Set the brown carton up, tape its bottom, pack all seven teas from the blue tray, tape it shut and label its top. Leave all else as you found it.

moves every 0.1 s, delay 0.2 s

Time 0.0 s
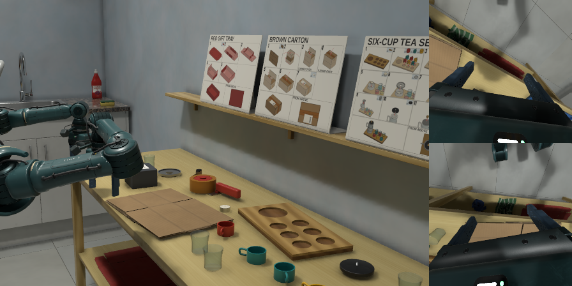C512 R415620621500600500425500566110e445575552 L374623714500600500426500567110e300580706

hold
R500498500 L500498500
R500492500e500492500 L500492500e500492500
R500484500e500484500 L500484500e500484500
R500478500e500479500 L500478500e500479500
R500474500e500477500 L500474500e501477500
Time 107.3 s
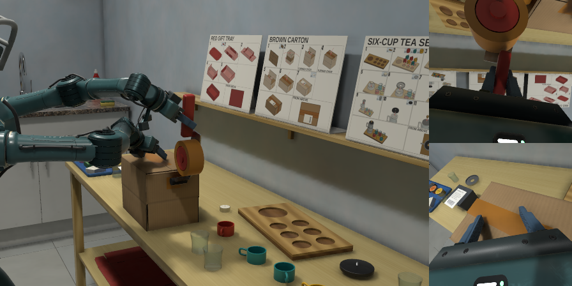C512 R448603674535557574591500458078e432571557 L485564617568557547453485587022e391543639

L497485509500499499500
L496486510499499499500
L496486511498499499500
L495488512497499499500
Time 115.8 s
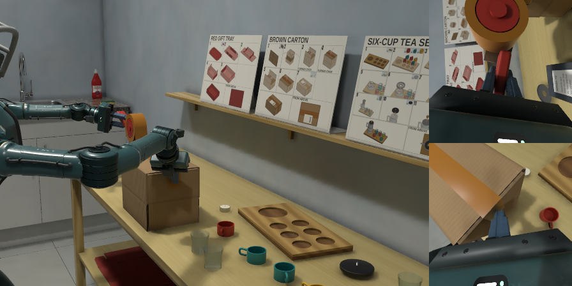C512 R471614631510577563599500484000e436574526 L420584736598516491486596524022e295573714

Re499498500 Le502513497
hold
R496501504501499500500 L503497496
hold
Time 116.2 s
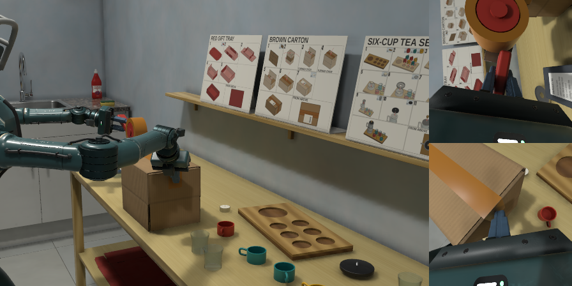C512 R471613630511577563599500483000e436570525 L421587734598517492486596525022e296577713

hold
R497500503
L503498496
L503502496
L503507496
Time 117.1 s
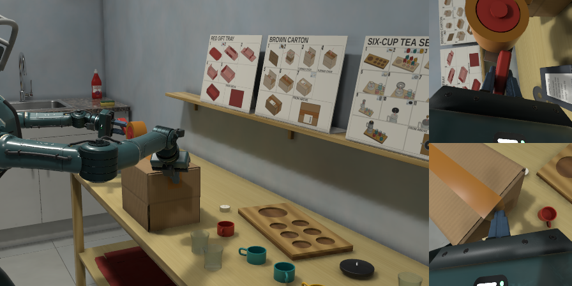C512 R471613630511577563599499483000e436570525 L421591734598517492486596524022e296580713

L508490486507501503500e503491503
L512475478513501507500e507477507
L513468476514501508500e510481506
L513469477513500507500e514494504
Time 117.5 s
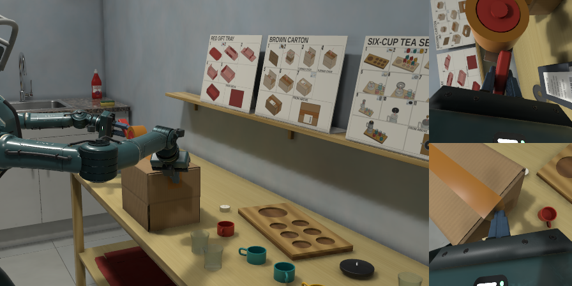C512 R471613630511577563599499483000e436570525 L423589730597525494479590537022e297578714

L514469477514500507500e522503504
L515466476516501507500
L516466473517501508500
L517469470518500508500
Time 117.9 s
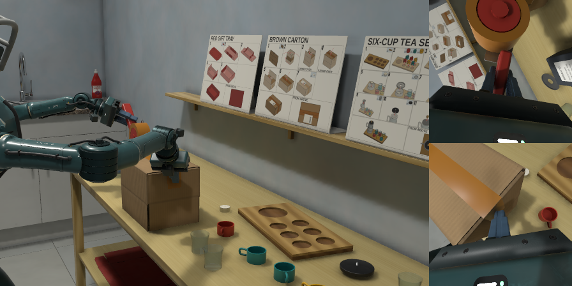C512 R471613630511577563599500484000e436570525 L427579722592538501468576556022e302576715

L519473467518500508500
L520474465518500508500
L516478472513500506500
L508487484
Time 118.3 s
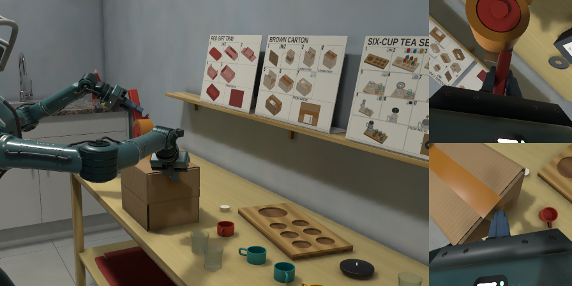C512 R471613630511577563599500484000e436571525 L434568710585551515457549576022e321579716

L502494494498501498500
hold
hold
hold
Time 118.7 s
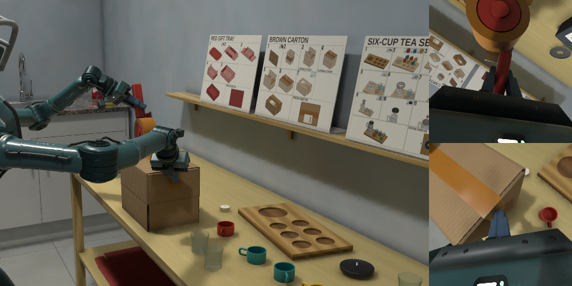C512 R471613630511577563599500484000e436571525 L437565705582553521455538580022e332577715

Le497495501
Le493487503
Le490482504
L501496497e489480504
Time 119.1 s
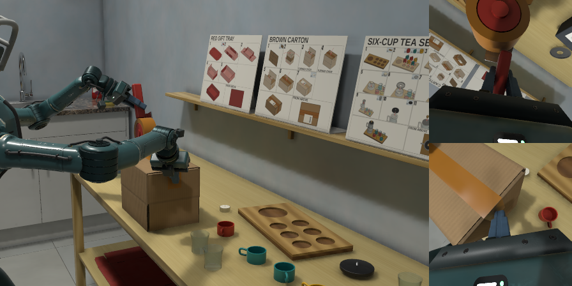C512 R471613630511577563599500484000e436571525 L437565705582554521455538580022e331575715

Le490480503
Le489480503
Re500501501 Le490481502
Re500502501 Le491483501
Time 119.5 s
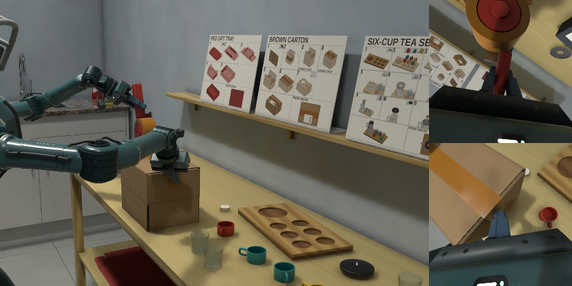C512 R471613630511577563599500484000e436570525 L437565705582553520455538581022e327567717

Le493483500
L500496498e492484500
Le492487500
hold
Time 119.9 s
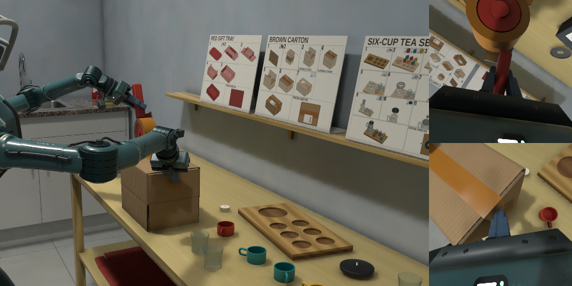C512 R471613630511577563599500484000e436571525 L437565705582554520455538581022e325561717

hold
hold
R502499495 L495494509495500496500
R504498488501500500510 L488492520492500495500
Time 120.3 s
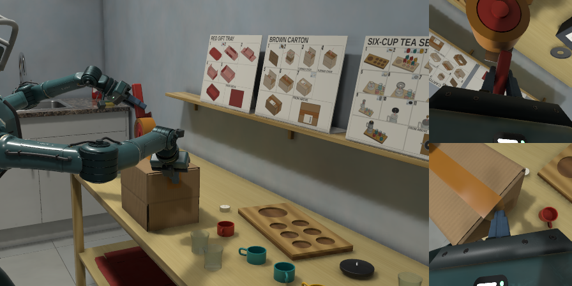C512 R471613630511577563599500484000e436571525 L437565705582554520455538581022e323558717

R501494481503501500500 L482488531490500494500
R493488477505502499536 L481484534489500494500
R481479471509505498500 L479477538486499492500
R472471467512507497540 L476474543483498490500
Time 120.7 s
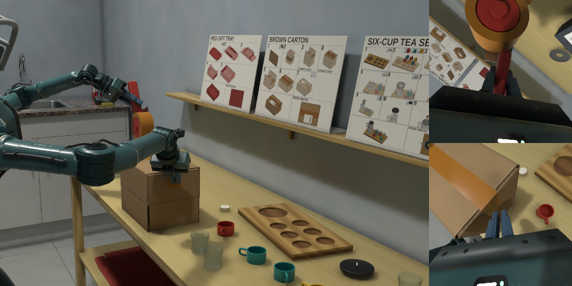C512 R471612624511575565599500483011e435571521 L432562715585550514458550576022e316559717

R473470463512511497535 L474477545479490488500
R480474463509514498500 L476484542476482488500
R489482468505514500500 L482492531479481491500
R497490475501514501500 L488498519485483495500
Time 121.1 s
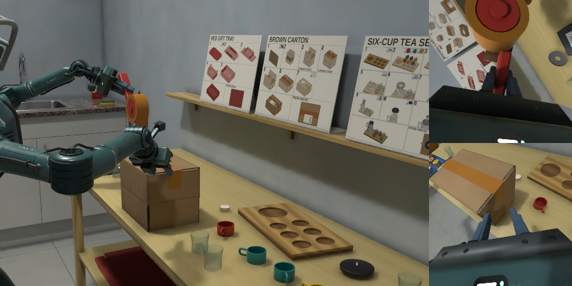C512 R461600610524563574595500470047e428569499 L421552733591540510462575555022e305561716

R503495477499515502500 L491503513487483497500
R506496477499515503500 L491504513486482496500
R507496475498517503500 L490505513485480496500
R508497474496518503500 L489506513484478496500
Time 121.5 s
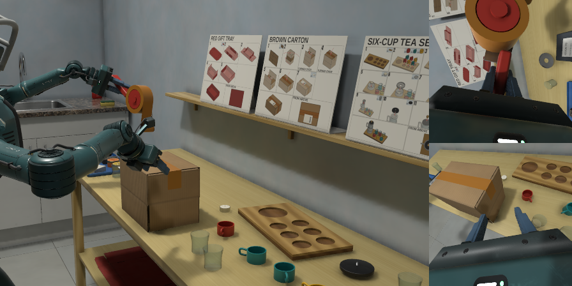C512 R460596598538562568586502450060e422567488 L416552742589537525457587525022e299562715

R509498474496518503500e497492496 L489507512483477496500
R509498473496519504500 L488508512483476496500
R508498473496519504500 L488508511483476495500
R508498473497519503500 L488508510484477495500
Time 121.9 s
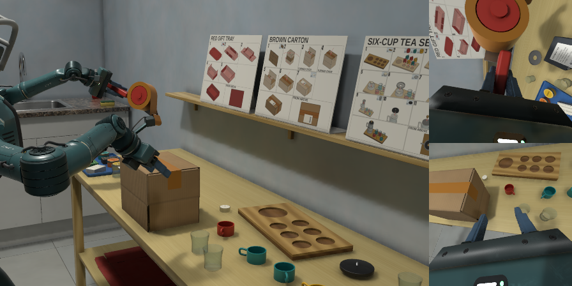C512 R464594587552567553570502429060e419565485 L411556748579541545459590490022e298562715

R508498473497519503500 L487508509484477494500
R507498474496518503500 L486509509485477494500
R505498481497513503500 L484510510485476493500e504497500
R503499488498508502500 L482511510484475493500e504496500
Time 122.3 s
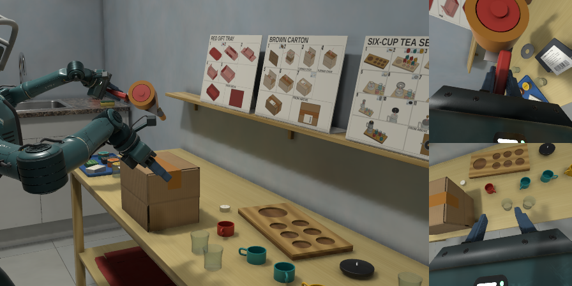C512 R468594576561572534547502412060e418564484 L406560753564550559474586456022e301562716

R502499494499504501500 L480511510483474491500
L480511509484473491500
R500500500 L479512509486474490500
L478512508487474490500
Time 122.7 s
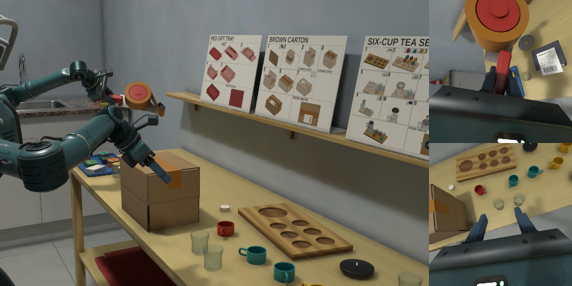C512 R469593571562574525537500407060e419563484 L398565757545560566503573432022e304561716

L476512509488475489500
L477511508489476489500
L476511507491476489500
L475511507492475488500
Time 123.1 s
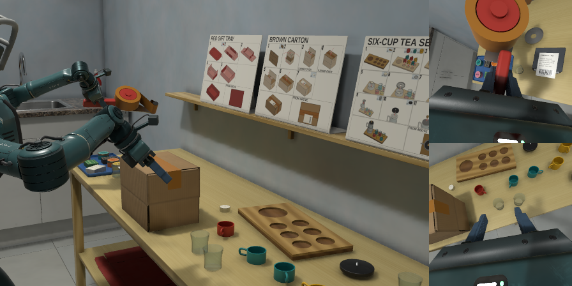C512 R469593571562574525537500407060e419563484 L388571761528569567540555426022e304561716

L472512507493475488500
L469512508494474487500
L468512508496474487500
L467512508497473487500
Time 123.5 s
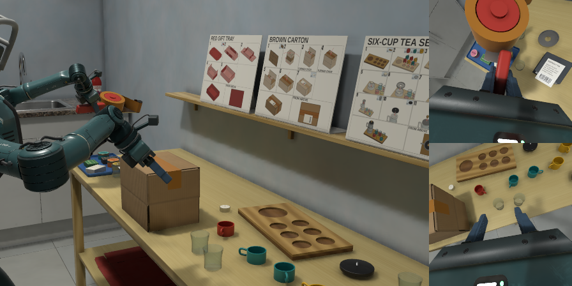C512 R469593571562574525537500407060e419563484 L377577765514575564573536442022e301562716

L466512508499473487500
L465512508500473487500
L464512508501472489500
L465512507501471491500
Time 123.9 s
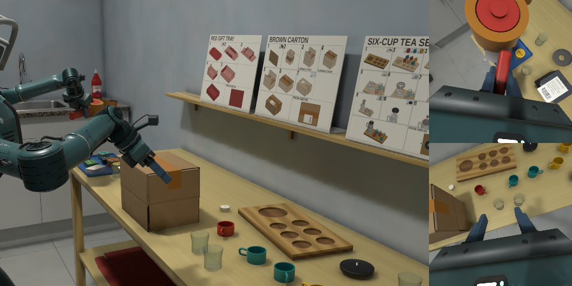C512 R469593571562574525537500407060e419563484 L361584769502578563597514480022e291563713

L467513506501471493500
L467513505501472494500
L468512504502472496500
L469511503502472498500
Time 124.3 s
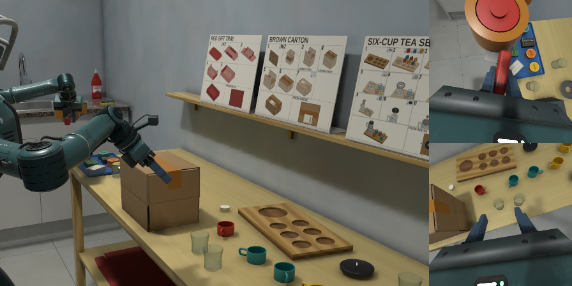C512 R469593571562574525537500407060e419563484 L348590771486579560598503518022e287563712

L470512502502472499500
L471512502501472500500
L471512501501471501500
L471512500501470501500
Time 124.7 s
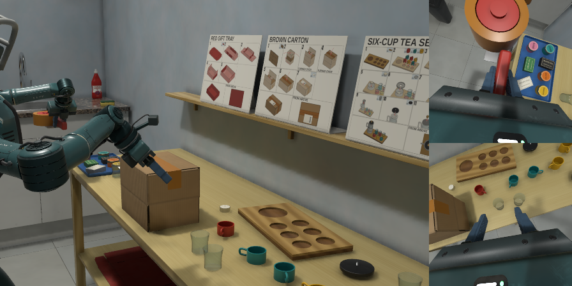C512 R469593571562574525537500407060e419563484 L334596773466580549582499558022e286563711

L471512500501471501500
L473511500501473502500
L484507500501483502500
hold
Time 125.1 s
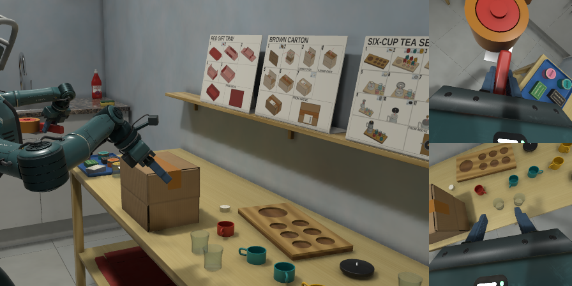C512 R469593571562574525537500407060e419563484 L321602773449581529548499588022e289563712

L500498499
L500498499500501502500
L500498500500500503500
B502499494
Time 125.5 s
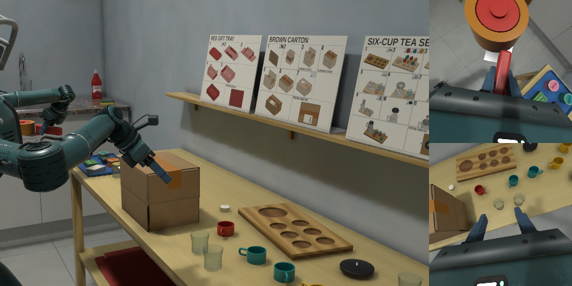C512 R469593571562574525537500407060e419563484 L319604773446581524540499592022e290564713

B506498484
B511497473
B516495462
B520494452
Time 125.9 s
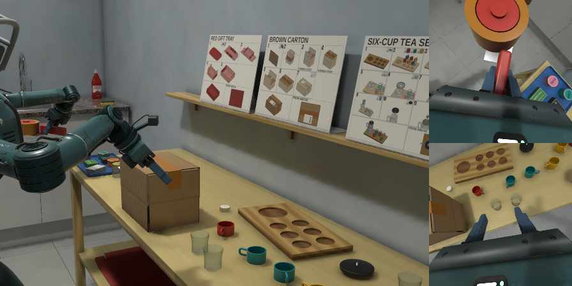C512 R471593565563574522533500406060e417563480 L330603774446580526543500590022e299564715

B523493443
L500498499 B526491436
L499499499501500502500 B528490430
B530489426
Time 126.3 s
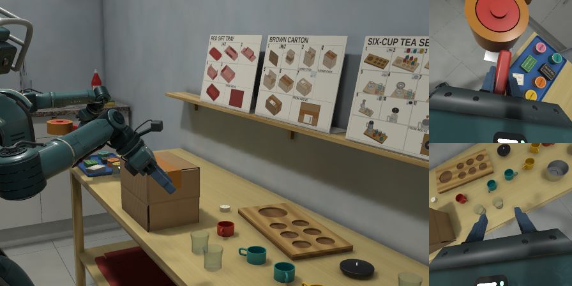C512 R476593546565574513520500402060e412563471 L365604772450580533556500583022e321564717

L500498499 B531489422
B532489420
B531489422
B531489423
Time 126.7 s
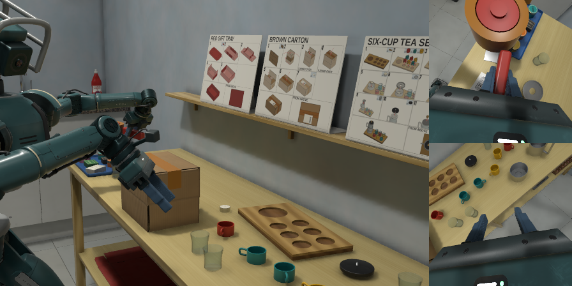C512 R478593513567574498497500400060e399563455 L421604758459580544573500568022e365564715

B529490427
B527491433
B525492440
B521493448
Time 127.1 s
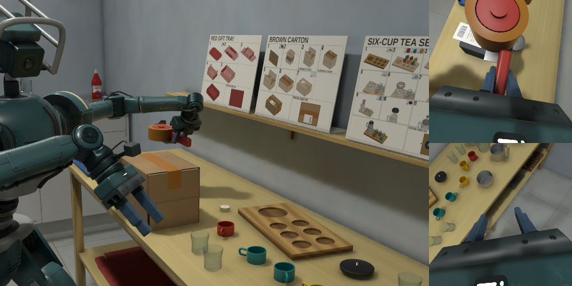C512 R472593480565574483475500403060e382563442 L472604732470580552586500550022e409564702

B517494456
L499498501500500501500 B513495467
B509497478
L499499500 B505499490
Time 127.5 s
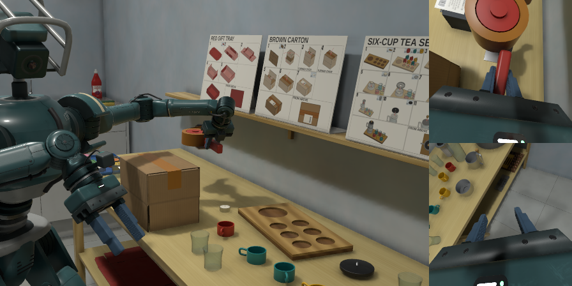C512 R464593460561574474461500408060e368563435 L502603709478580556593500537022e437564688

hold
hold
hold
hold
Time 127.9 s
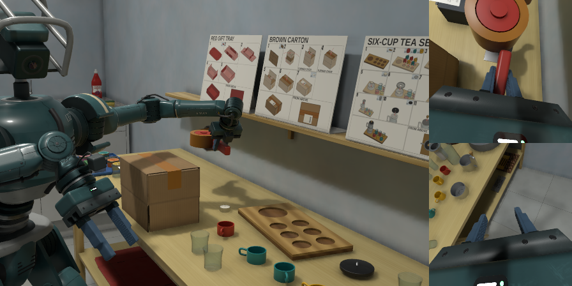C512 R463593456561574472458500409060e365563433 L507604704479580556594501534022e444564683

L503518506501494500500
L505537512500488500500
L507545515500486500500
L507543514501488500500
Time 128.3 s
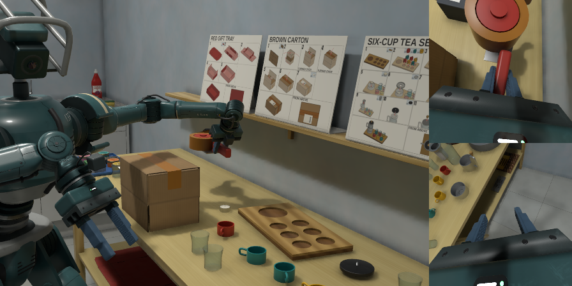C512 R463593456561574472458500409060e365563433 L507609706476581554592500540022e445564683

L505539511502490500500
L504536508502492500500
L504532505501494500500
L504530503501496500500
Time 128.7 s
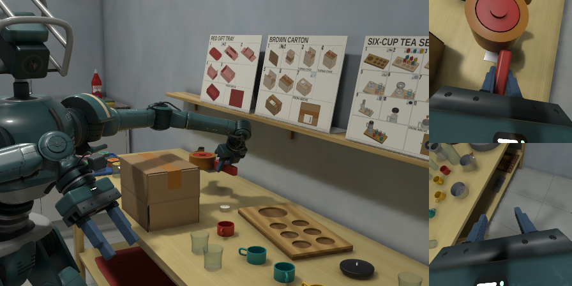C512 R463593456561574472458500409060e365563433 L510628711468582548583500556022e453569677

L504529502502497501500
L504529502502497501500
L503523501
L501517500
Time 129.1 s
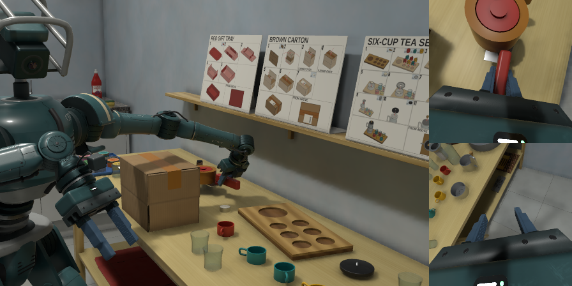C512 R463593456561574472458500409060e365563433 L512644713465582545579500562022e462577668

L500512500
L499510500
L499505500
hold
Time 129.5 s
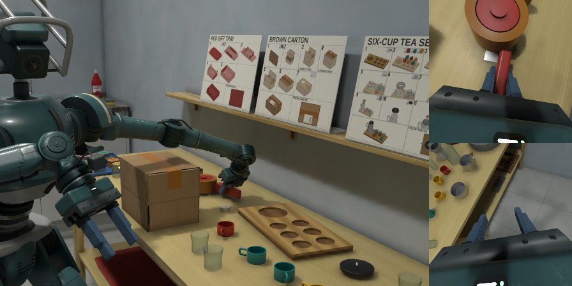C512 R463593456561574472458500409060e365563433 L513651713465582545579499562022e464581665

L500501499500499501500
hold
hold
L500499500501500501500
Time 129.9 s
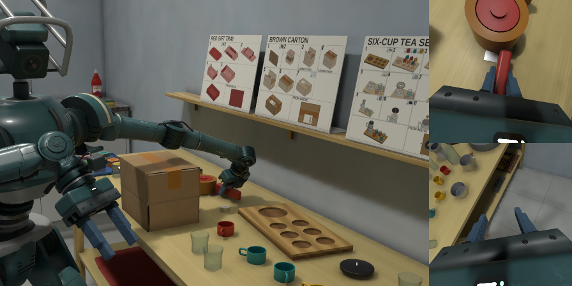C512 R463593456561574472458500409060e365563433 L513651713464581546578499562022e466582663

hold
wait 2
L500499500
hold
hold
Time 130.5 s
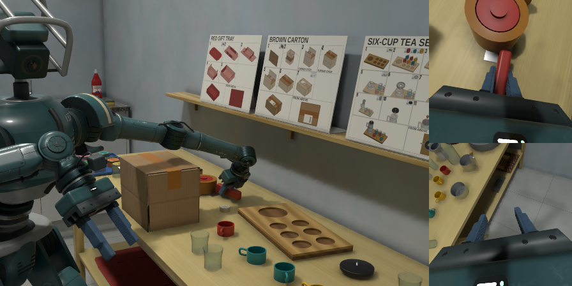C512 R463593456561574472458500409060e365563433 L513651713464581546578499563022e466582663

hold
L500499499501500501533
L500500500500500500500
hold
L499500500
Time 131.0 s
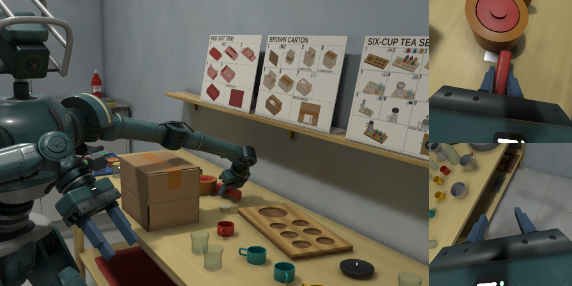C512 R463593456561574472458500409060e365563433 L513651713464581546578499563030e466583662

hold
hold
hold
hold
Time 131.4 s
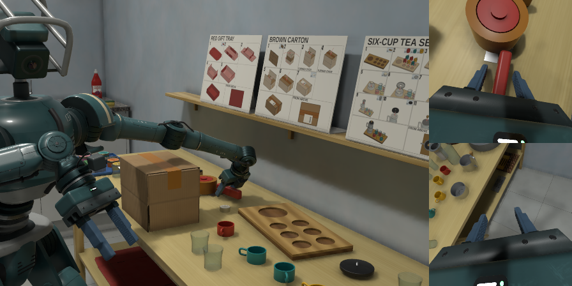C512 R463593456561574472458500409060e365563433 L513651713464581546578499563055e466582663

L505488493499500500500
L511475485
L513468482
L513467482500502500500
L514466480500508500500
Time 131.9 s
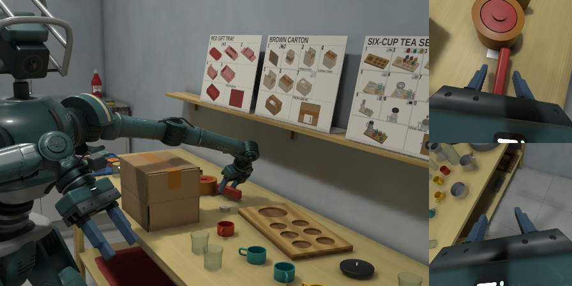C512 R463593456561574472458500409060e365563433 L516644709464582545578500562055e466580664

L514464478500515501500
L514463475501522501500
L515463472502528501500
L516465468502531501500
